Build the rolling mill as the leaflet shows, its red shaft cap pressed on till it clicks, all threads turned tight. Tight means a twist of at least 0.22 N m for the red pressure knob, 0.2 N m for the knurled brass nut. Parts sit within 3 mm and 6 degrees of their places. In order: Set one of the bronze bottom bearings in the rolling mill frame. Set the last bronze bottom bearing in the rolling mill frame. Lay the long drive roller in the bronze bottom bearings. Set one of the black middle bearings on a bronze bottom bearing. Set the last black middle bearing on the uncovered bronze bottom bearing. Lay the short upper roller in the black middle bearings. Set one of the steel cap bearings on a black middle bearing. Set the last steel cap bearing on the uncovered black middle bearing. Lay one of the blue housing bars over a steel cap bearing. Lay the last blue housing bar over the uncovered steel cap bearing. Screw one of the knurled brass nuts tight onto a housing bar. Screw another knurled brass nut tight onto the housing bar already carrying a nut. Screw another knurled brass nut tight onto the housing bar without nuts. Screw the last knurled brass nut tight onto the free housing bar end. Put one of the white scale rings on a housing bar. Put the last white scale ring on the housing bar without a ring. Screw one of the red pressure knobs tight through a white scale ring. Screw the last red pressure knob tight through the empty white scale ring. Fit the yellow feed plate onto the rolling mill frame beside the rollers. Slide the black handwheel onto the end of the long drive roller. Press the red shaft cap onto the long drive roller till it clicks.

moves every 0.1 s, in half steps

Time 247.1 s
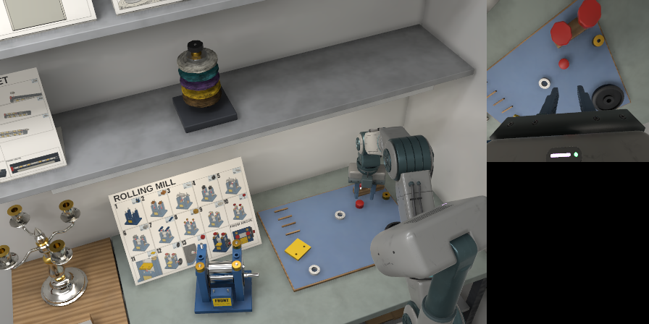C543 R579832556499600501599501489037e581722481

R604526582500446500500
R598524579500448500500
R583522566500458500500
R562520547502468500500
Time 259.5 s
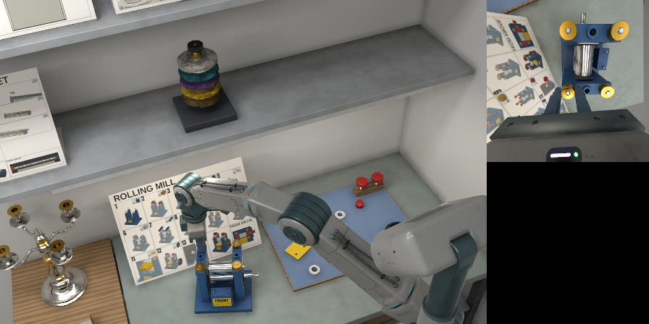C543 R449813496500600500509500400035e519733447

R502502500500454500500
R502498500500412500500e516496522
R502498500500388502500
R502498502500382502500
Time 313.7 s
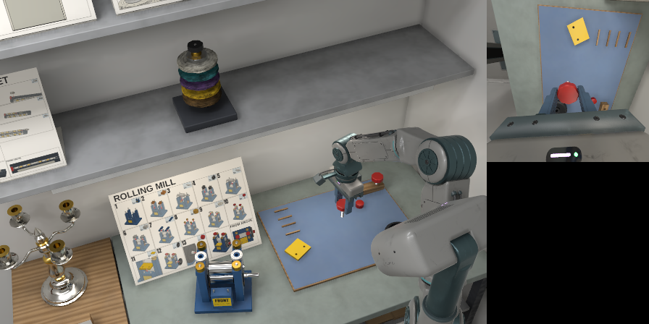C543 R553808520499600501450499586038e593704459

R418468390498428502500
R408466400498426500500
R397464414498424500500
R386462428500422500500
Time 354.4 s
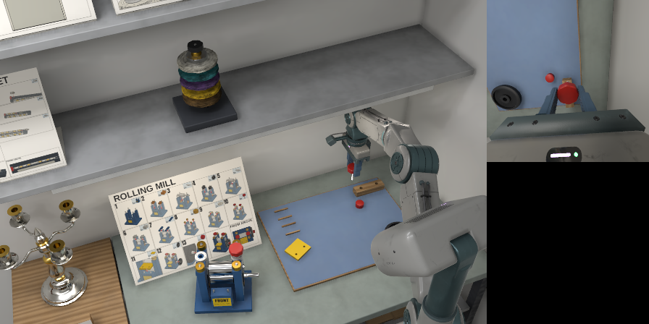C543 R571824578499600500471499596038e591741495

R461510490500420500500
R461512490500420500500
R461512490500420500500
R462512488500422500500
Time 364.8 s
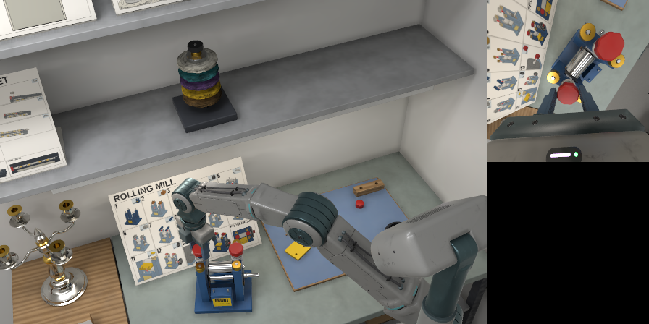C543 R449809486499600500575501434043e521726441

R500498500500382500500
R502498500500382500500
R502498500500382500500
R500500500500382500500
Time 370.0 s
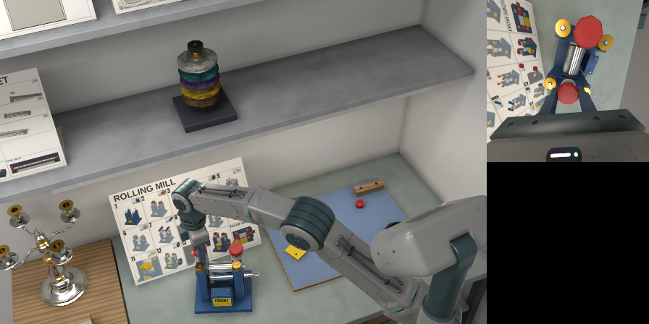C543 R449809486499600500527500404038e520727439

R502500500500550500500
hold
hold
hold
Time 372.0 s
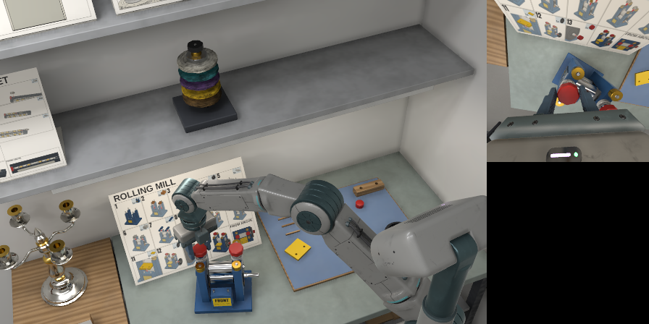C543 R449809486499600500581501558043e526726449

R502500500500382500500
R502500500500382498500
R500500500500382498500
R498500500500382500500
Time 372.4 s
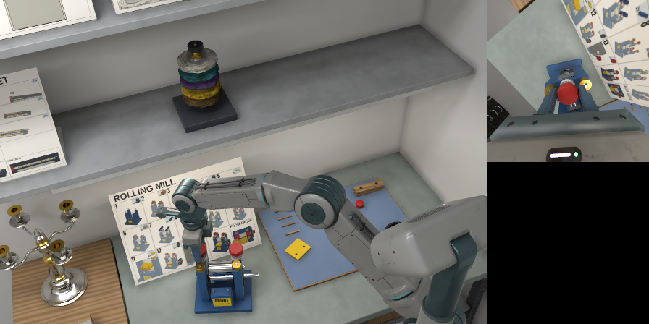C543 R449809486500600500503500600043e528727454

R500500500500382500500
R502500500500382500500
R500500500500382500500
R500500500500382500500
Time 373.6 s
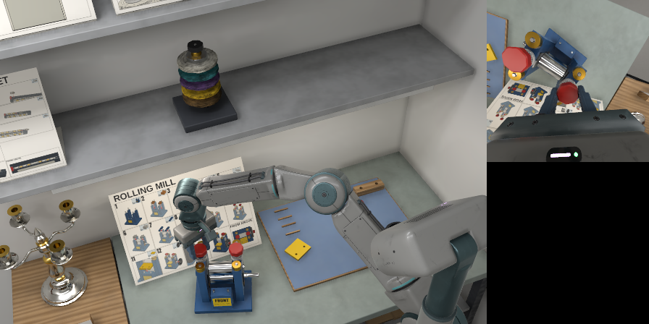C543 R449809486499600500425499434039e534734469

R500498500500486500490
R500498500500498500490
R500500498500526500490
R500500498500568500500
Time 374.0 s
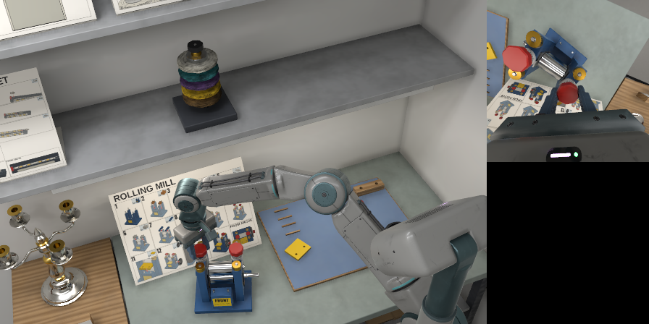C543 R449809486500600500426499433038e534734469

R500500498500604500500
R500500498500616500500
R500500498500618500500
R500500500500618500500
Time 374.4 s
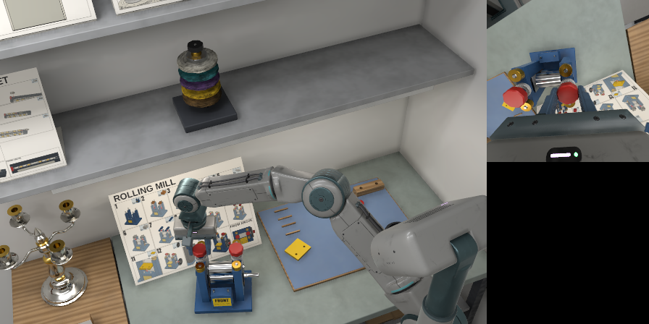C543 R449809486499600500400499502038e533731465

R500500500500618500500
R500500500500618500500
R498500500500620500500
R498500500500620500500
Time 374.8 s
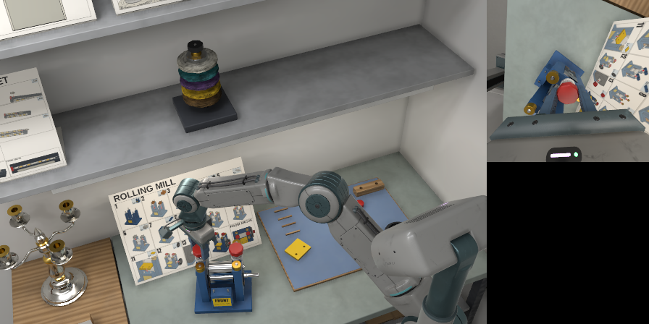C543 R449809486499600500433500575038e530729460

R498500500500618500500
R498500500500618500500
R498500500500618500500
R498500500500618500500
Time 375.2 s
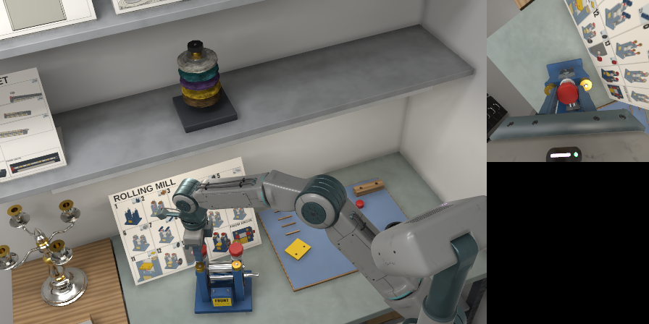C543 R449809486499600500519500598038e528727454

R498500502500618500500
R498500502500618500500
R498500502502620500500
R498500502502620500500
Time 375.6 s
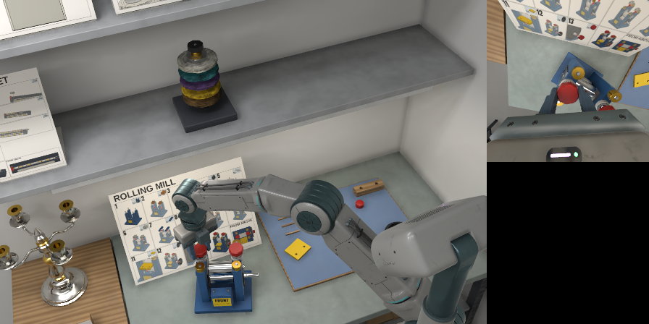C543 R449809486499600500585501552038e526726449

R498500502500618500500
R500500502500618500500
R500500502502618500500
R500500502502618500500
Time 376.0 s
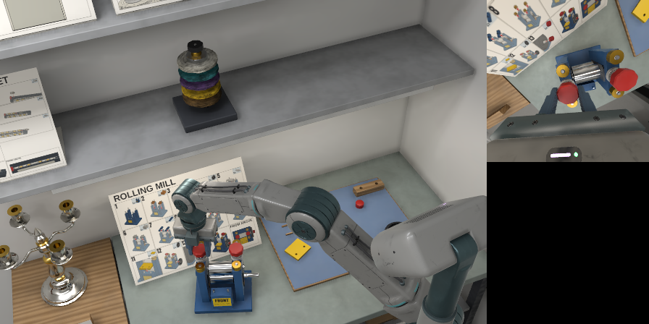C543 R449809486499600500596501473038e523726445

R500500502502618500500
R500500502500620500500
R502500502502620500500
R502500502502618500500
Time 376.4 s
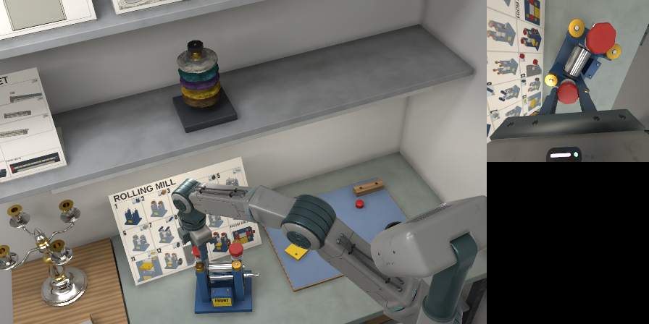C543 R449809486499600500546500411038e520727440

R502500500502594500500
R502500500502550500500
hold
hold
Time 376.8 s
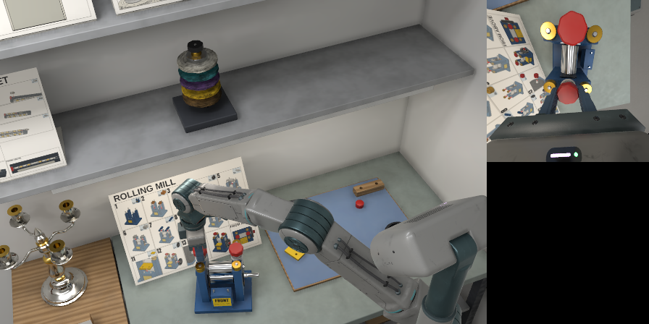C543 R449809486499600500515500401038e519727437

R502500500500500500510
R502500500502500500505
R500500500502492500500
R500498500502454500500
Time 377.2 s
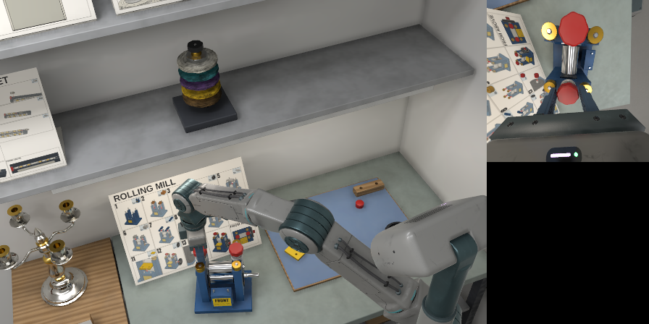C543 R449809486499600500519500402043e519727437

R500498500500412500500
R502500502500386500500
R500500500500380500500
R500500500500382500500
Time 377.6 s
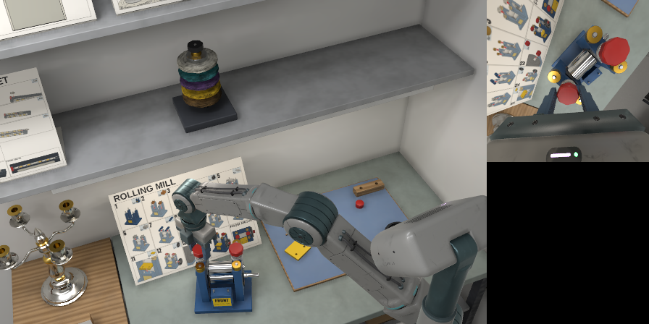C543 R449809486499600500582501443043e521726441

R500498500500382498500
R502498500500382498500
R500500500500382500500
R500500500500382500500
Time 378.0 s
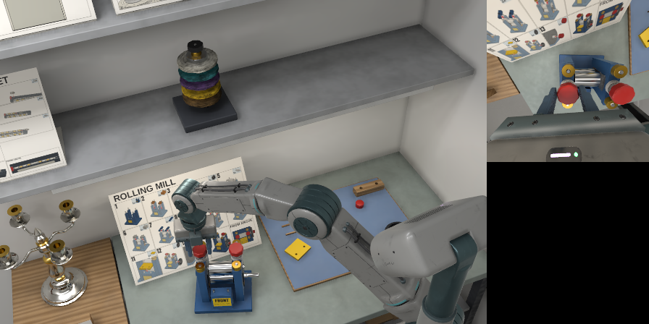C543 R449809486499600500599501511043e524726446

R500500500500382500500
R500500500500382500500
R500500500500382500500
R500500500500382500500
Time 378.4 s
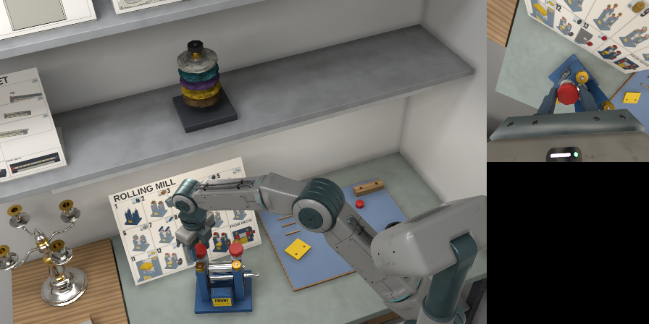C543 R449809486499600500551500586043e527726451

R500500500500382498500
R502500500500382498500
R502500500500382500500
R502500500500382500500
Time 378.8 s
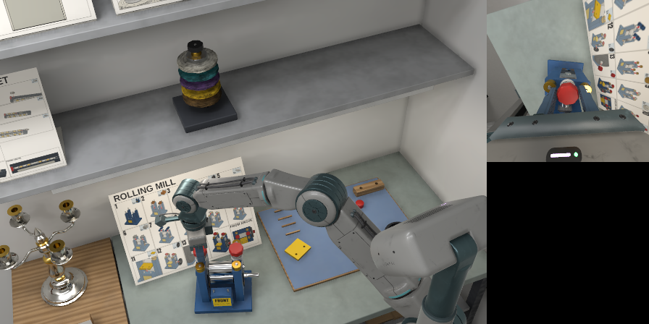C543 R449809486499600500472500596043e529727456

R500500500500382500500
R500500500500382500500
R500500500500382500500
R500500500500382500500
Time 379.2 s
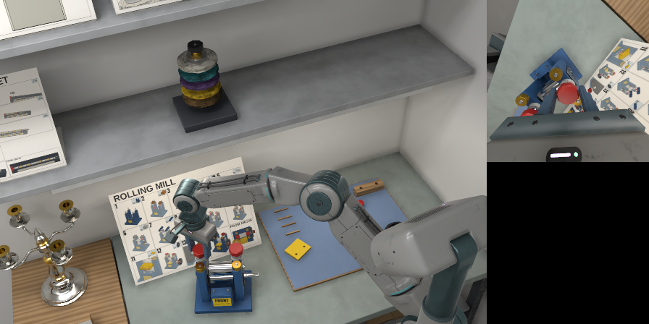C543 R449809486499600500411499545043e531729461

R500500500500382500500e511516529
R500500500500382500500
R502500500500382500500
R500498500502382500500
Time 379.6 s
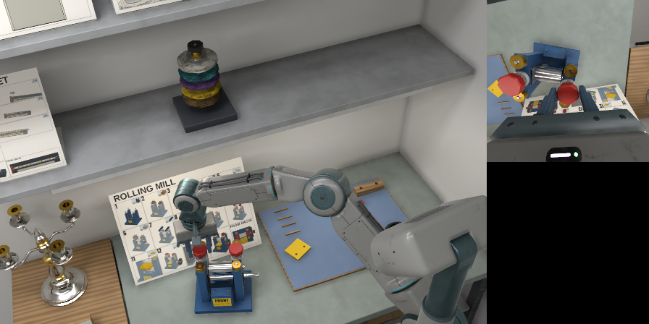C543 R449809486499600500406499465043e533732466

R500500500502388500460
R500500498500426500460
R502500500500470500460
R500500500500496500490
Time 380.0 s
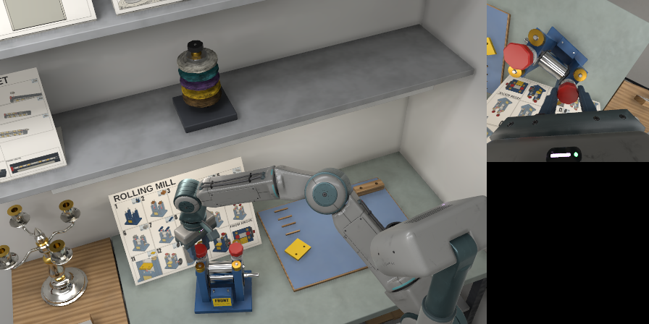C543 R449809486499600500430500429038e534734469

R500500500500508500490
R500500500500546500490
R500500500500588500500
R500500500500614500500
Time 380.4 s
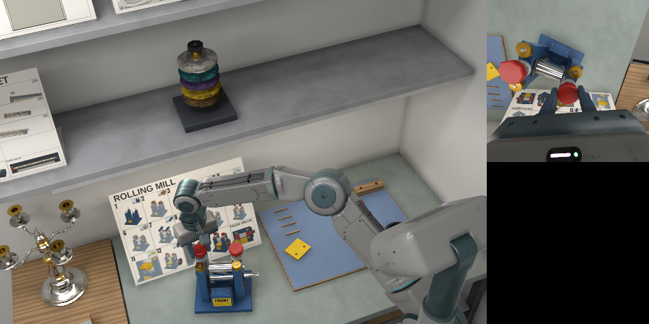C543 R449809486499600500408500462038e534733467

R500500500500618500500
R500500500500618502500
R500500500500618502500
R500500500500620502500
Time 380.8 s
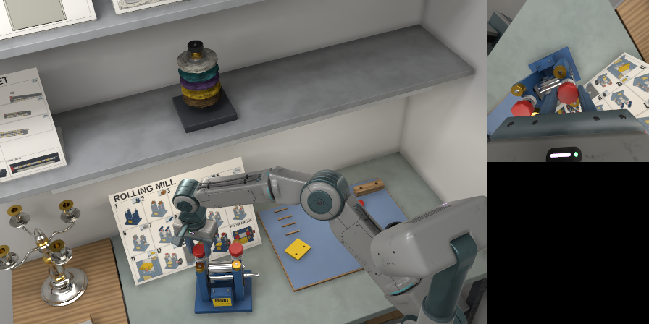C543 R449809486500600500405500532038e532730462

R500500500500618502500
R500500500500618502500
R500500500500618502500
R500500500500618500500
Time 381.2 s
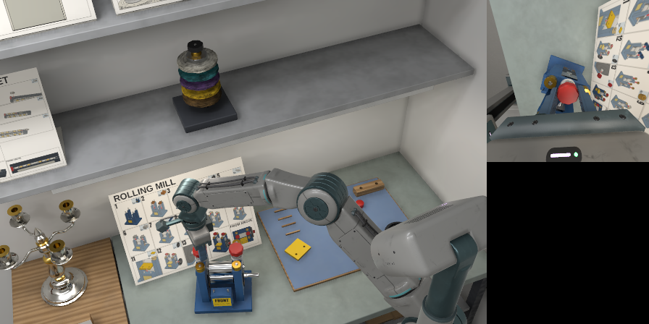C543 R449809486499600500469500595038e530728457

R500500500502618500500
R500500500502620500500
R500500500500620500500
R500500500500618500500
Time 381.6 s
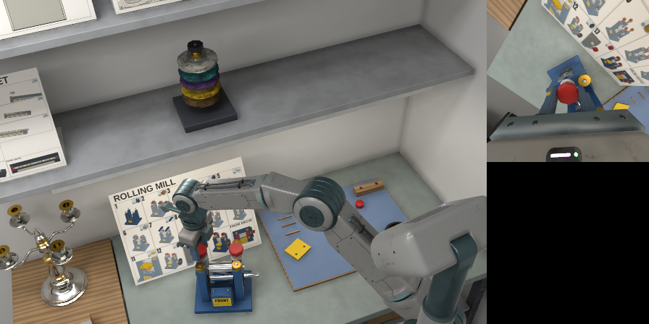C543 R449809486499600500549501587038e527727452

R500500500500618500500
R500500500500618500500
R500500500500618500500e489498482
R500500502500618500500
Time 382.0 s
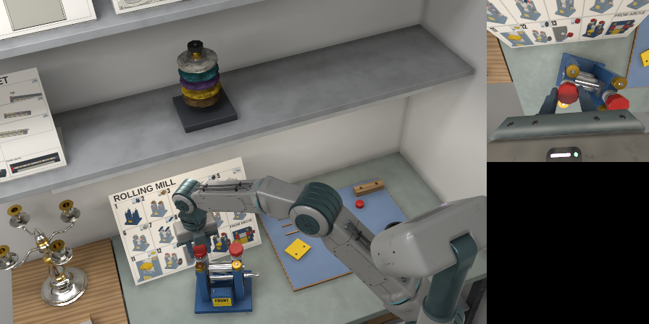C543 R449809486499600500594501534038e525726448

R500500502500618500500
R500500502500618500500
R500500500500618500500
R500500500500620500500
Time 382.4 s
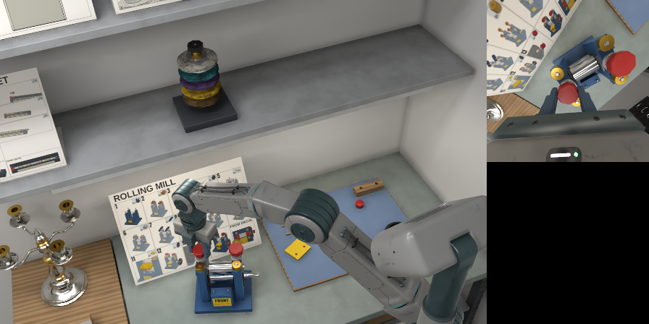C543 R449809486499600500584501445038e522726443

R500500500500620500500
R500500500500618500500
R502500500500610500500
R502500500500572500500
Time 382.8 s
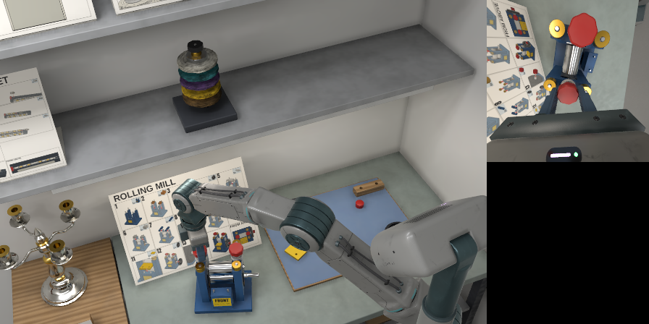C543 R449809486499600500521500402038e520727439

R502500500500530500500
hold
hold
R502500500500500500510
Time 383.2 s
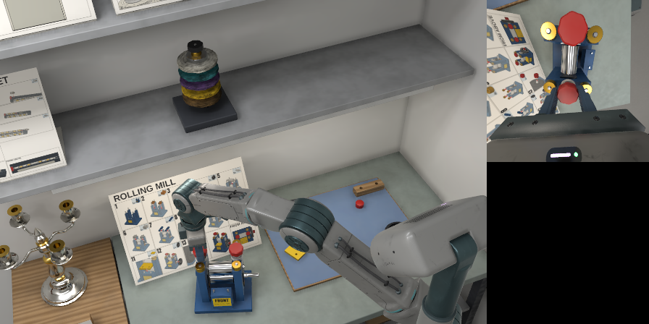C543 R449809486499600500515500401041e519727438

R502500500500500500505
R500500500500492500500
R500500500500454500500
R500500500500410500500
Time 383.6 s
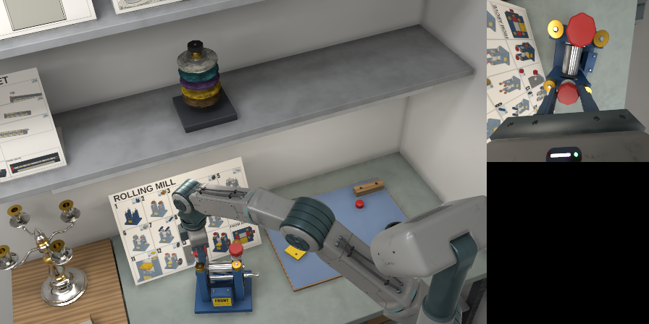C543 R449809486499600500526500404043e520727439

R500498500500384500500
R500498500500378500500
R500500500500378500500
R500500500500378500500
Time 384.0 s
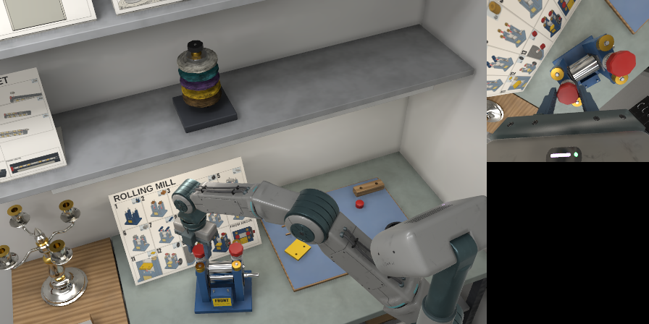C543 R449809486499600500589501454043e522726443

R500500500500378500500
R500498500500378500500
R500500500500378500500
R500500500500378500500
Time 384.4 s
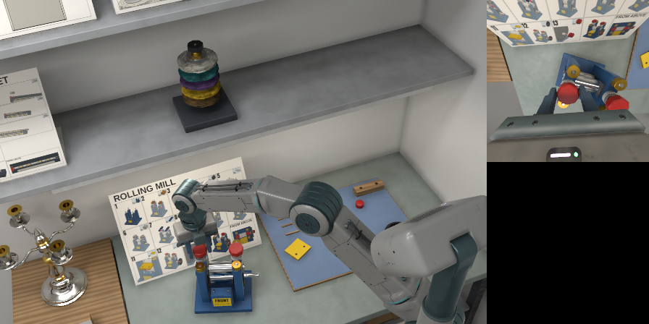C543 R449809486499600500593501536043e525726448

R500500500500378500500
R500500500500378500500
R502500500500378500500
R502500500500378500500
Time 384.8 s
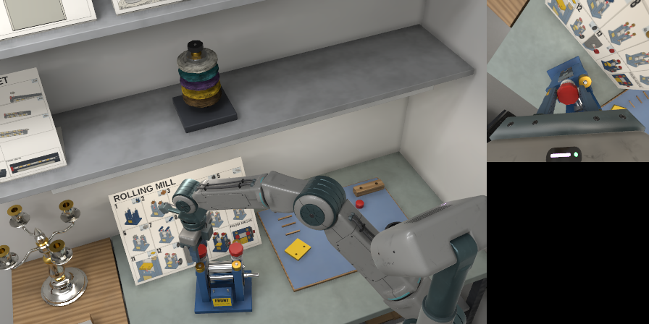C543 R449809486499600500535500594043e528727453

R500500500500378500500
R500500500500378500500
R500500500500378498500
R502500500502378500500
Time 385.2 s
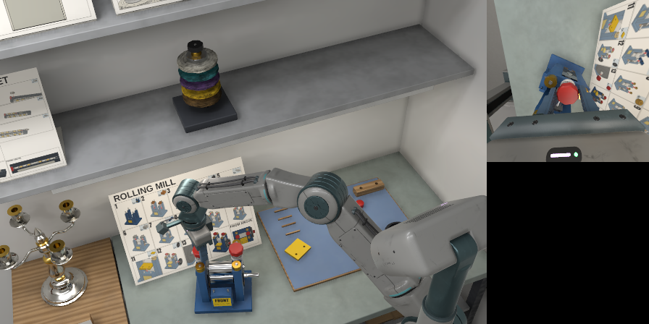C543 R449809486500600500443500582043e530728458

R500500500500378500500
R502500500500378500500
R500500500500378500500
R500500500500378500500
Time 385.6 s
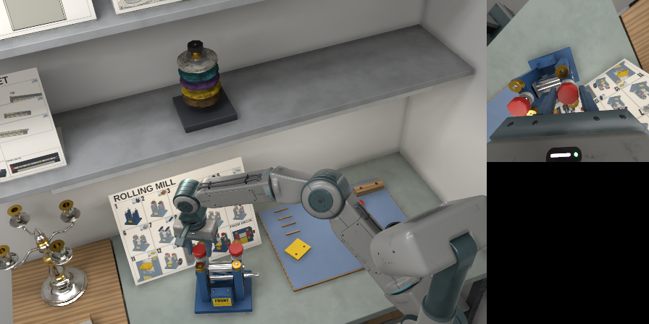C543 R449809486499600500401499512043e532730463

R500500500500378500500
R500500500500386500488
R500498500500424500500
hold
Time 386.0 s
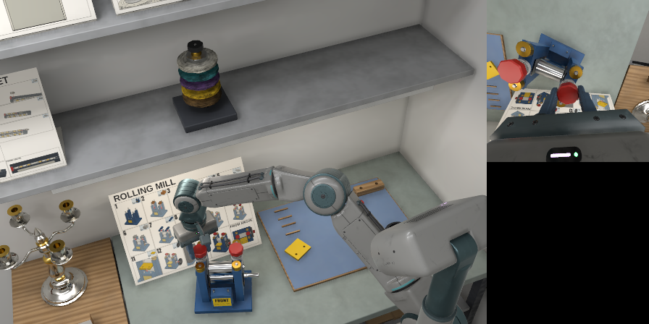C543 R449809486500600500413499451039e534733468

hold
R500500500500508500500
R500500500500546500500
R500500500500590500500
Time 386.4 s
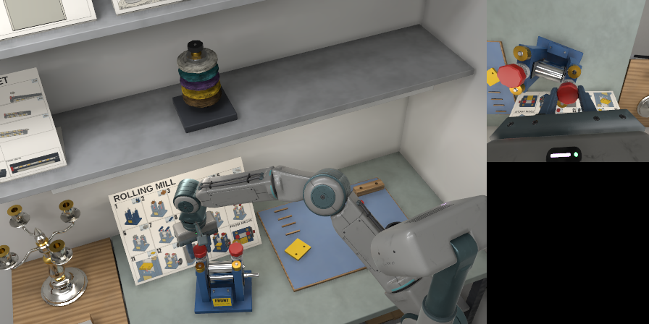C543 R449809486499600500409499459038e533733467

R500500500500614500500
R500500500500620500500
R500500500500620500500
R500500500500620500500
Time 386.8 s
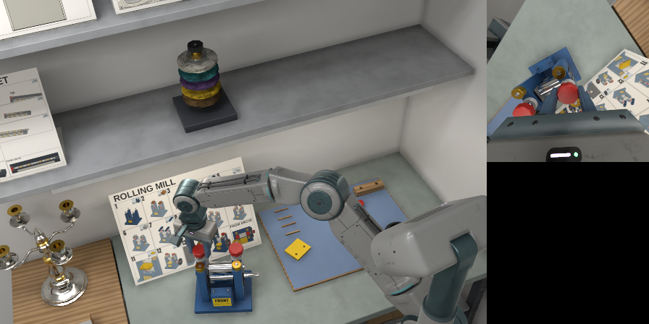C543 R449809486499600500412500547038e531730462

R500500500500620500500e492490480
R500500500502620500500
R498500500502620500500
R498500500500620500500
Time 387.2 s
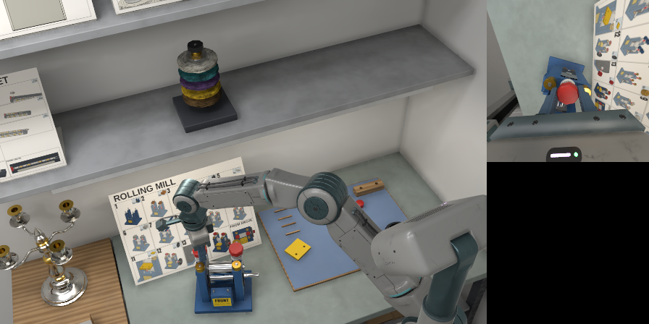C543 R449809486499600500466500594038e530728458

R498500500500620500500
R498500500500620500500
R500500500500620500500
R500500500500620500500
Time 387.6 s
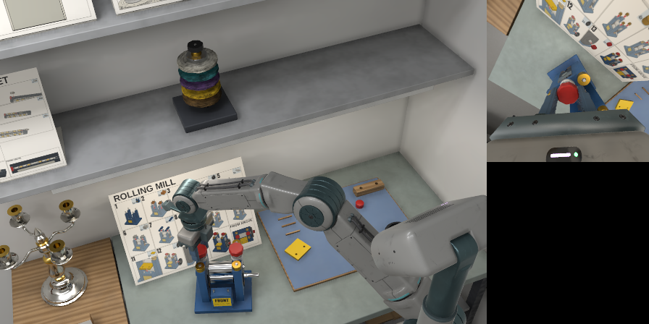C543 R449809486499600500555501583038e527727453

R500500502500620500500
R500500502500620500500
R500500502500620500500
R500500500500620500500
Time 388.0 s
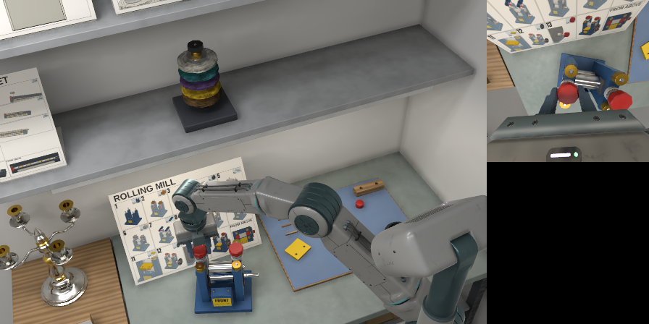C543 R449810486499600500599501515038e525726448

R500500500500620500500
R500500500500620500500
R500500500500618500500
R500500500500618500500
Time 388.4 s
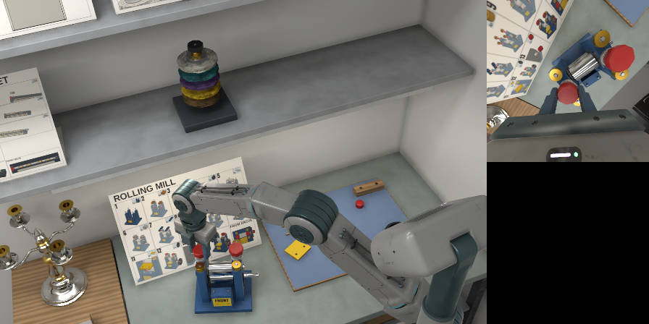C543 R449810486499600500578501438038e522726443

R502500500500620500500
R502500500500614500500
R502500500500576500500
hold
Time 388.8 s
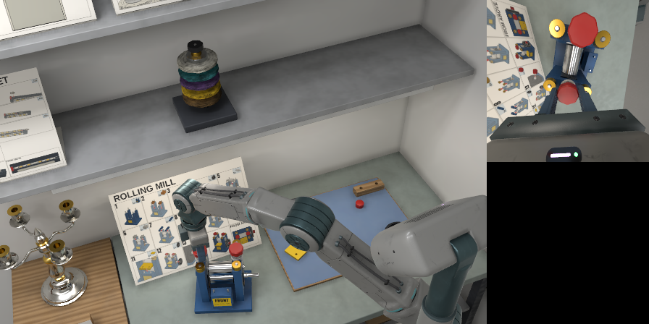C543 R449810486499600500529500404039e520727439

hold
hold
R500500500500504498510
R502500500500504498507
R500498500500502500500
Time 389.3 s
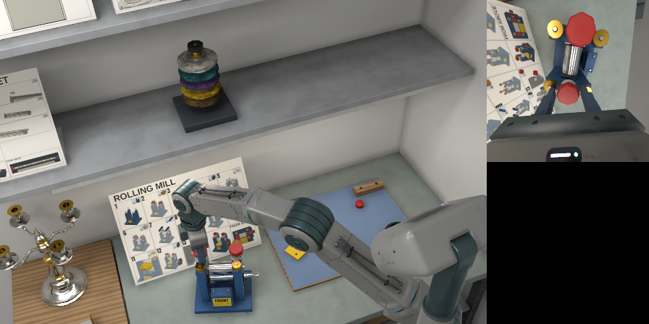C543 R449810486499600500525500403045e519727438

R500498500
R500490500
R500476500
R504460499
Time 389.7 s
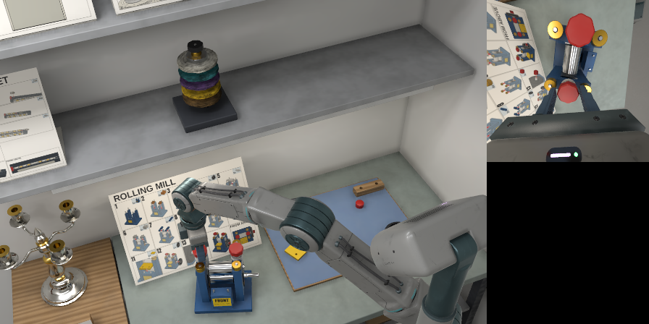C543 R449808486499600500525500403045e520727438

R510454500
R531462500
R561480500
R596496501500498500500
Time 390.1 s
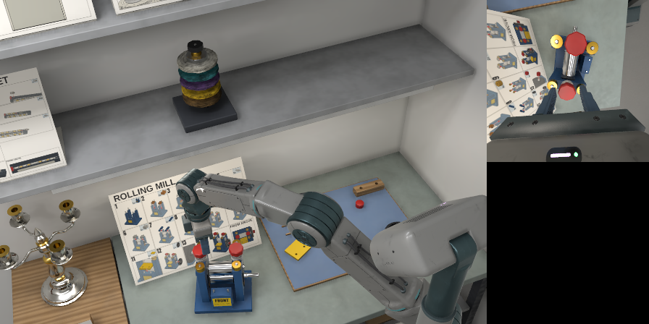C543 R455801486499600500525500403045e525720437

R620502504500492498500
R626508511502478498504
R620516520503460496500
R600524528501444494504
